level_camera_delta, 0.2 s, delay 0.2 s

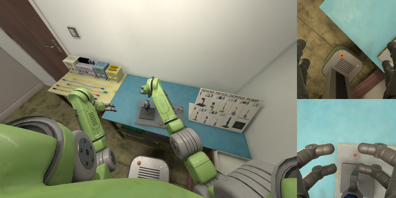R -2 609 500, -13 84 52, 98 20 -8, 33, tips 18 -25 131, 18 24 130, -18 24 131, -18 -24 130. L -305 620 316, 5 98 17, 87 -13 47, 126, tips 18 74 147, 18 -74 147, -18 -74 147, -18 74 147. Base. Camera 807, 0 82 58, 100 0 0

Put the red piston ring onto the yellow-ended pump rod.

R501539512468511498501t500500500i500500500m500500500r500500500 L500500500 B500500500
